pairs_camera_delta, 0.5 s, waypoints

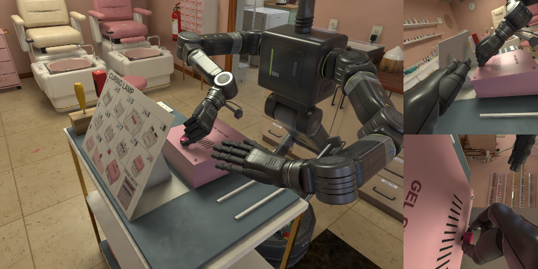R -52 18 836, -77 59 27, 8 50 -86, 7, tips 14 30 124, 15 61 125, 6 45 63, -10 43 56, -22 42 51. L 121 97 662, -20 46 86, 79 60 -13, 30, tips 55 -104 74, 27 -144 97, 4 -154 102, -18 -145 98, -40 -122 85. Base. Camera 577, 2 -85 -53

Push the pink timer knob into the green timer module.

R: position x=+0 y=+8 z=+5 rotation rx=+0.1 ry=+0.3 rz=-0.5 grip=-7 thumb thumb_x=+6 thumb_y=+37 thumb_z=-17 index index_x=+8 index_y=-36 index_z=-20 middle middle_x=+0 middle_y=+0 middle_z=+0 ring ring_x=+0 ring_y=+0 ring_z=+0 little little_x=+0 little_y=+0 little_z=+0 | L: position x=+0 y=+0 z=+0 rotation rx=+0.0 ry=+0.0 rz=-0.1 thumb thumb_x=+0 thumb_y=+0 thumb_z=+0 index index_x=+0 index_y=+1 index_z=+0 middle middle_x=+0 middle_y=+0 middle_z=+0 ring ring_x=+0 ring_y=+0 ring_z=+0 little little_x=+0 little_y=+0 little_z=+0 | base forward=+0 left=+0 turn_left=+0.0
